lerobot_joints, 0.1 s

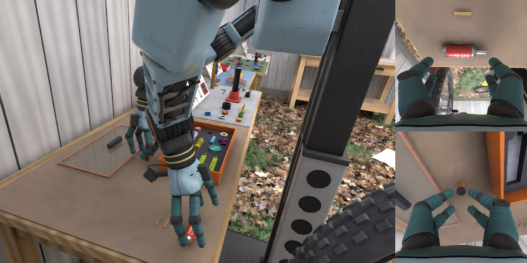R joints 46 -11 -85 56 -133 70 86, 390 142 40, 3 13 -99, -96 28 0, 25, tips 18 -21 131, 19 21 131, -19 21 131, -19 -21 131. L joints 61 85 -125 124 -118 55 -39, 131 338 49, -36 -2 -93, 5 -100 0, 98, tips 18 57 131, 19 -57 131, -19 -57 131, -19 58 131. Torso joints 802. Base. Camera 36 707 422, 28 -86 -42, -94 -34 8
{"right_j1.pos": 45.9, "right_j2.pos": -10.8, "right_j3.pos": -84.7, "right_j4.pos": 56.3, "right_j5.pos": -133.3, "right_j6.pos": 69.6, "right_j7.pos": 86.0, "right_grip.pos": 23, "right_thumb_x.pos": 18.3, "right_thumb_y.pos": -20.9, "right_thumb_z.pos": 130.9, "right_index_x.pos": 18.6, "right_index_y.pos": 20.8, "right_index_z.pos": 130.9, "right_middle_x.pos": -18.6, "right_middle_y.pos": 20.5, "right_middle_z.pos": 130.9, "right_ring_x.pos": -18.6, "right_ring_y.pos": -20.5, "right_ring_z.pos": 130.8, "left_j1.pos": 61.2, "left_j2.pos": 84.8, "left_j3.pos": -125.2, "left_j4.pos": 124.3, "left_j5.pos": -117.5, "left_j6.pos": 55.4, "left_j7.pos": -39.0, "left_grip.pos": 88, "left_thumb_x.pos": 18.3, "left_thumb_y.pos": 57.2, "left_thumb_z.pos": 131.2, "left_index_x.pos": 18.6, "left_index_y.pos": -57.0, "left_index_z.pos": 131.0, "left_middle_x.pos": -18.6, "left_middle_y.pos": -57.1, "left_middle_z.pos": 131.4, "left_ring_x.pos": -18.6, "left_ring_y.pos": 57.6, "left_ring_z.pos": 131.2, "t1.pos": 801.9, "forward.pos": 0.0, "left.pos": 0.0, "turn_left.pos": 0.0}

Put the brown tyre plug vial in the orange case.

{"right_j1.pos": 45.4, "right_j2.pos": -11.3, "right_j3.pos": -85.0, "right_j4.pos": 54.8, "right_j5.pos": -133.5, "right_j6.pos": 68.5, "right_j7.pos": 85.6, "right_grip.pos": 15, "right_thumb_x.pos": 18.3, "right_thumb_y.pos": -18.5, "right_thumb_z.pos": 130.8, "right_index_x.pos": 18.6, "right_index_y.pos": 16.8, "right_index_z.pos": 130.9, "right_middle_x.pos": -18.6, "right_middle_y.pos": 16.5, "right_middle_z.pos": 130.9, "right_ring_x.pos": -18.6, "right_ring_y.pos": -17.0, "right_ring_z.pos": 130.8, "left_j1.pos": 61.2, "left_j2.pos": 84.8, "left_j3.pos": -125.2, "left_j4.pos": 124.3, "left_j5.pos": -117.5, "left_j6.pos": 55.4, "left_j7.pos": -39.0, "left_grip.pos": 88, "left_thumb_x.pos": 18.4, "left_thumb_y.pos": 57.1, "left_thumb_z.pos": 130.9, "left_index_x.pos": 18.6, "left_index_y.pos": -57.1, "left_index_z.pos": 131.1, "left_middle_x.pos": -18.6, "left_middle_y.pos": -58.0, "left_middle_z.pos": 130.9, "left_ring_x.pos": -18.6, "left_ring_y.pos": 57.1, "left_ring_z.pos": 131.1, "t1.pos": 801.9, "forward.pos": -0.1, "left.pos": 0.1, "turn_left.pos": 0.0}
